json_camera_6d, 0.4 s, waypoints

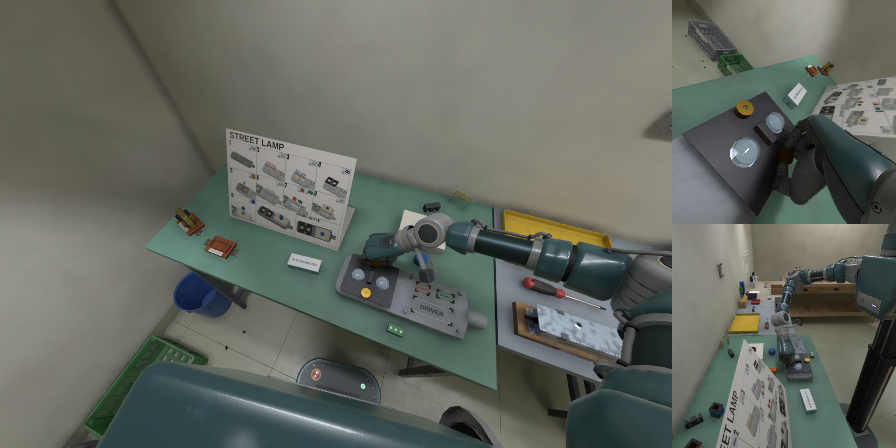R 114 120 668, -1 53 85, -100 -9 4, 9, tips 15 30 107, 18 64 109, 7 45 69, -10 42 61, -22 41 56. Base. Camera 1510, 0 -57 -82
{"arm": {"position": [0.114, 0.120, 0.668], "rotation": [-0.098, 0.844, -0.528, -0.995, -0.088, 0.044], "gripper": 0.009, "thumb": [0.015, 0.030, 0.107], "index": [0.018, 0.064, 0.109], "middle": [0.007, 0.045, 0.069], "ring": [-0.010, 0.042, 0.061], "little": [-0.022, 0.041, 0.056]}, "base": [0.000, 0.000, 0.000]}

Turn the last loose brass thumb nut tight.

{"arm": {"position": [0.115, 0.119, 0.669], "rotation": [-0.105, 0.836, -0.538, -0.994, -0.095, 0.047], "gripper": 0.015, "thumb": [0.019, 0.027, 0.106], "index": [0.016, 0.068, 0.109], "middle": [0.007, 0.045, 0.069], "ring": [-0.010, 0.042, 0.061], "little": [-0.021, 0.041, 0.055]}, "base": [0.000, 0.000, -0.001]}
